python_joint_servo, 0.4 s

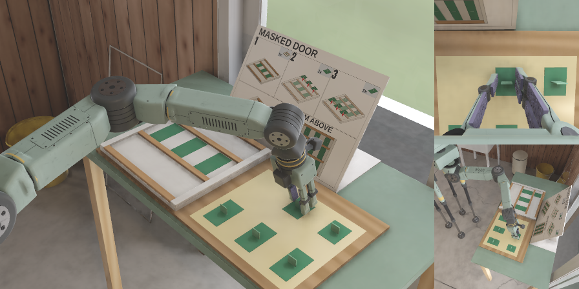R joints -30 98 91 81 98 82 -64, 885 -87 36, 31 6 -95, 22 -98 0, 33. Torso joints 617. Camera 273 -821 854, 39 72 -58, 88 -48 -1
arm.servo_j([-0.532, 1.706, 1.589, 1.406, 1.718, 1.428, -1.113])
arm.gripper.move(0.033)
torso.move(0.617)

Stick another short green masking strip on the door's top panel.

arm.servo_j([-0.531, 1.705, 1.590, 1.407, 1.719, 1.426, -1.114])
arm.gripper.move(0.000)
